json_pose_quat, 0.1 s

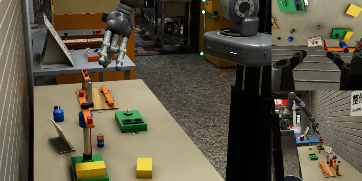R 514 -193 335, 36 -16 -92, 39 92 0, 66, tips 0 -46 176, 30 122 160, 0 43 178, -30 122 160. Base. Camera 1268 1161 714, -52 -80 -31, -84 55 -1
{"arm": {"position": [0.514, -0.193, 0.335], "rotation": [0.197, 0.194, 0.960, -0.042], "gripper": 0.066, "thumb": [0.000, -0.046, 0.176], "index": [0.030, 0.122, 0.160], "middle": [0.000, 0.043, 0.178], "ring": [-0.030, 0.122, 0.160]}, "base": [0.000, 0.000, 0.000]}

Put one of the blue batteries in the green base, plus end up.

{"arm": {"position": [0.516, -0.192, 0.327], "gripper": 0.064, "thumb": [0.000, -0.044, 0.176], "index": [0.030, 0.125, 0.156], "middle": [0.000, 0.042, 0.178], "ring": [-0.030, 0.125, 0.156]}}
